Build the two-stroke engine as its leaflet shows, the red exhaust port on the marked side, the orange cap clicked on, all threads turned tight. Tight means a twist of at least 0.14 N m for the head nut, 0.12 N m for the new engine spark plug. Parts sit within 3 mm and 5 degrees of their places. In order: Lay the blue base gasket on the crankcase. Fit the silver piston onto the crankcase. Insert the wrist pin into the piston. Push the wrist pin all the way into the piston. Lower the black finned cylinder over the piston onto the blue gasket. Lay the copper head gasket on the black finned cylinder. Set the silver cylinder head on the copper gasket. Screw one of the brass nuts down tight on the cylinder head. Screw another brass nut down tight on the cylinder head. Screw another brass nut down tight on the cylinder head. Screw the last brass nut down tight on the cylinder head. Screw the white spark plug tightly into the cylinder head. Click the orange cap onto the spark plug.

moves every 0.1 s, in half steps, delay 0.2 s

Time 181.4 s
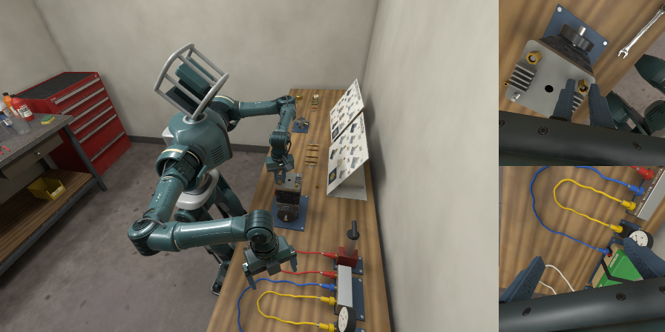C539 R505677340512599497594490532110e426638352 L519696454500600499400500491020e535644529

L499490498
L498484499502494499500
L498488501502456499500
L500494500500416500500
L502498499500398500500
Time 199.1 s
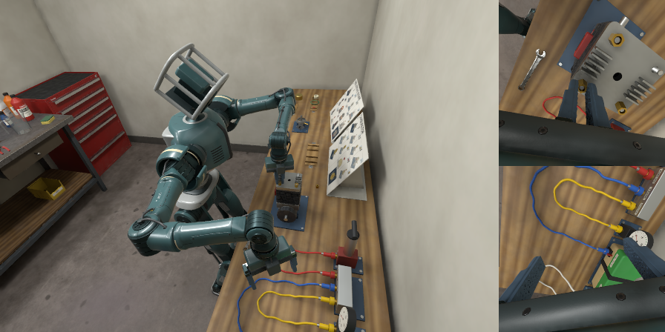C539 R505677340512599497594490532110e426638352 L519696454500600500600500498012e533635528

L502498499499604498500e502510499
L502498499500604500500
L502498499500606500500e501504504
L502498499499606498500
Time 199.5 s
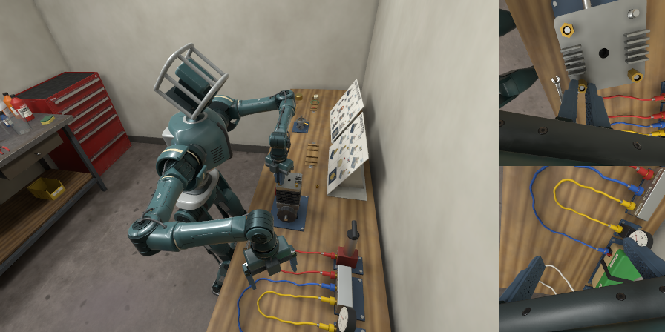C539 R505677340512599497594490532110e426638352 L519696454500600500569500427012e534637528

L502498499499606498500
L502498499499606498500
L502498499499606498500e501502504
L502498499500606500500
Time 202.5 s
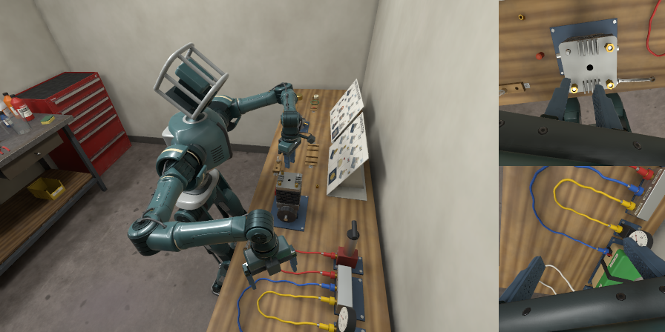C539 R505677340512599497594490532110e426638352 L534681467500600499456500410032e533633543

L555520546500410500500
L555528545500410500500e496506537
L555534545502410499500
L555540546500410500500
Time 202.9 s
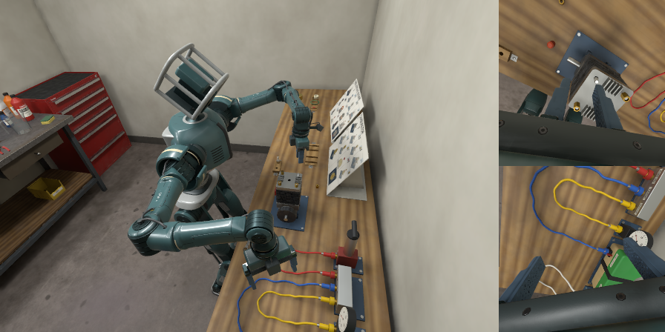C539 R505677340512599497594490532110e426638352 L544684476500600499513499401032e533634550

L555550546501410502500
L556562548501410502500e497522526
L553574545500412500500
L552590543500416500500
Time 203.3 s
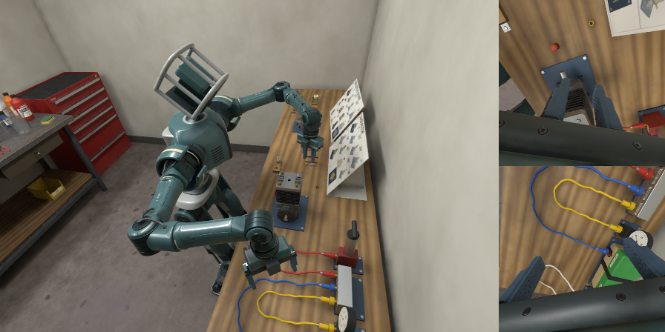C539 R505677340512599497594490532110e426638352 L556694486500600500573500432032e532638557

L547604540500424500500
L538612531502438499500
L528614523502454499500e502548493
L517606514499472498500e502542491
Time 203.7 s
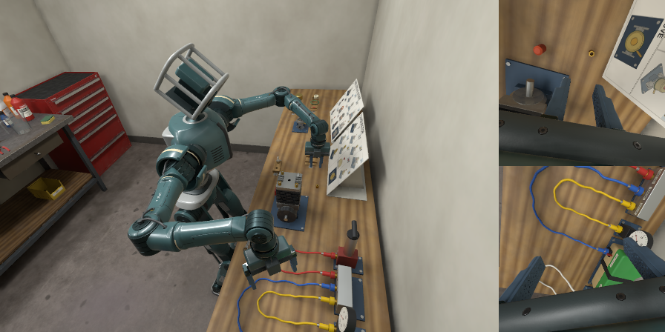C539 R505677340512599497594490532110e426638352 L568718496500600500599500490032e532649561

L508586506499486498500
L503558503
L502532501
L500514500
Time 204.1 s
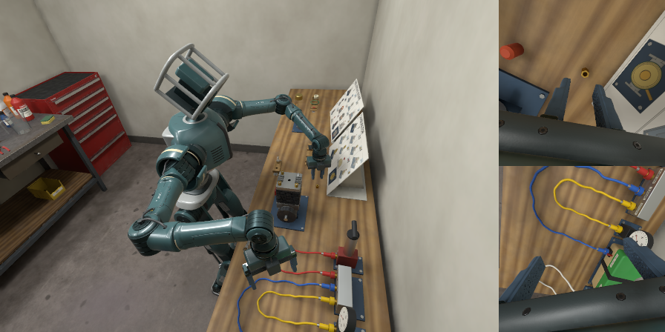C539 R505677340512599497594490532110e426638352 L570736498500600500600500504032e532656559

hold
hold
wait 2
L502504499500498500500
L504512499
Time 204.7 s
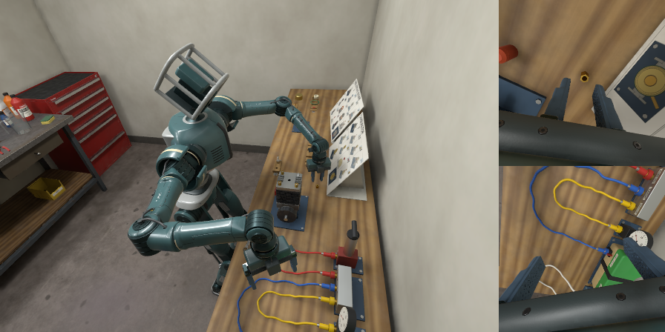C539 R505677340512599497594490532110e426638352 L570738498500600500600500504032e532659558

L506524498500498500500
L506532498500498500500
L504534501
L501532502
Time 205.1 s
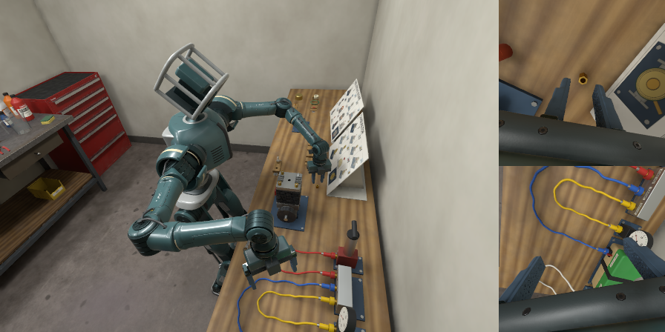C539 R505677340512599497594490532110e426638352 L571742498500600500600500505032e532660557

L500522500
L499512498
hold
hold
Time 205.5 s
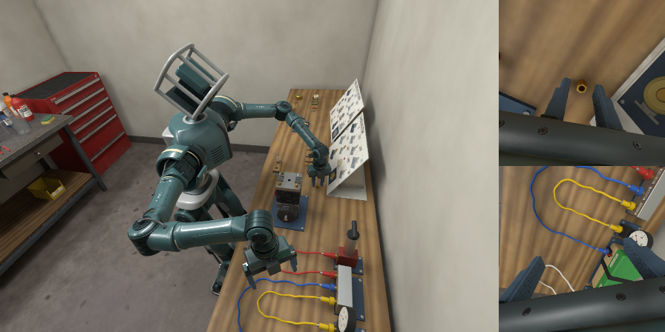C539 R505677340512599497594490532110e426638352 L572748498500600500600500506032e532664555

L501500502500498500468
hold
hold
hold
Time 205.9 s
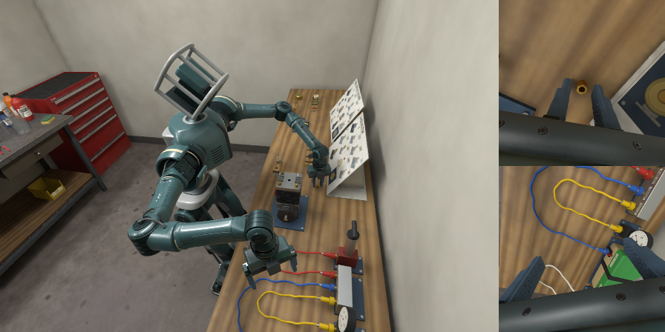C539 R505677340512599497594490532110e426638352 L572748498500600500600500507020e532664555

hold
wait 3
L500494500
L499484498
L499462496500496500500e500478508
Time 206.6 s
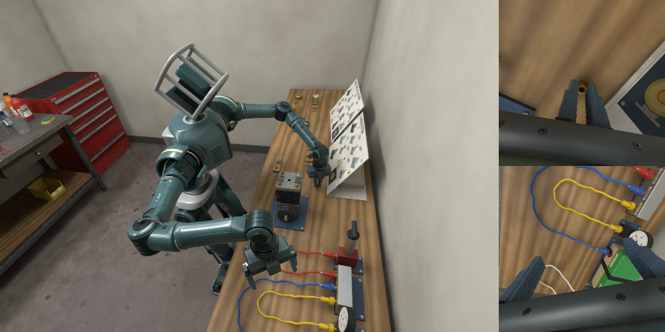C539 R505677340512599497594490532110e426638352 L571748498500600500600500507012e532664555

L494440495498490501500e502464514
L488414489498474501500e503452516
L482396482501456502500
L475384472501436502500
